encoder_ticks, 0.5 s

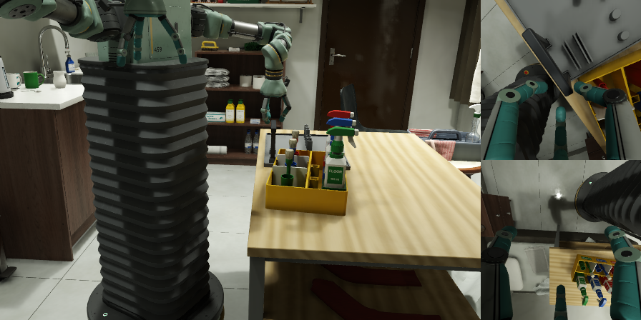R joints 112 71 -82 125 -120 139 95, 339 -344 438, 0 0 -100, 0 100 0, 142, tips 0 -82 147, 71 41 147, -71 41 147. L joints 76 59 -94 129 -140 108 60, 354 286 180, -5 10 -99, 92 39 0, 48, tips 0 32 147, 28 -16 147, -28 -16 147. Torso joints 492. Base. Camera 1038 -1097 525, -48 82 -31, 86 51 1
3317,2853,1119,3472,678,3634,3132,142,0,-82,147,71,41,147,-71,41,147,2911,2716,978,3517,456,3273,2736,48,0,32,147,28,-16,147,-28,-16,147,492,0,0,2048

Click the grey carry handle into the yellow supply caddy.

3317,2853,1119,3472,678,3634,3132,142,0,-82,147,71,41,147,-71,41,147,2905,2725,984,3523,454,3280,2767,48,0,32,146,27,-16,147,-27,-16,147,492,0,0,2048
